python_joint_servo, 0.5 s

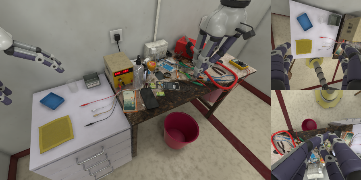R joints 121 11 -93 77 -62 99 133, 675 -1 1038, 0 0 -100, -41 91 0, 0, tips 30 39 224, 29 56 252, -29 14 248, -29 -14 248. L joints 20 115 -6 99 -53 89 -45, 511 735 1017, 17 -22 -96, 60 -75 28, 202, tips 29 117 235, 29 -117 234, -29 -117 234, -29 117 234. Torso joints 415. Camera 146 267 1400, 68 6 -73, 10 -99 1
right.servo_j([2.113, 0.189, -1.621, 1.339, -1.082, 1.729, 2.323])
right.gripper.move(0.000)
right.move_thumb(0.030, 0.039, 0.224)
right.move_index(0.029, 0.056, 0.252)
right.move_middle(-0.029, 0.014, 0.248)
right.move_ring(-0.029, -0.014, 0.248)
left.servo_j([0.352, 2.006, -0.103, 1.723, -0.918, 1.548, -0.792])
left.gripper.move(0.202)
left.move_thumb(0.029, 0.117, 0.235)
left.move_index(0.029, -0.117, 0.234)
left.move_middle(-0.029, -0.117, 0.234)
left.move_ring(-0.029, 0.117, 0.234)
torso.move(0.415)

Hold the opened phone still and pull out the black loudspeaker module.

right.servo_j([2.114, 0.188, -1.622, 1.337, -1.081, 1.732, 2.322])
right.move_thumb(0.030, 0.056, 0.209)
right.move_index(0.029, 0.036, 0.252)
right.move_middle(-0.029, 0.015, 0.248)
right.move_ring(-0.029, -0.015, 0.248)
left.servo_j([0.531, 1.897, -0.227, 1.794, -0.944, 1.548, -0.740])
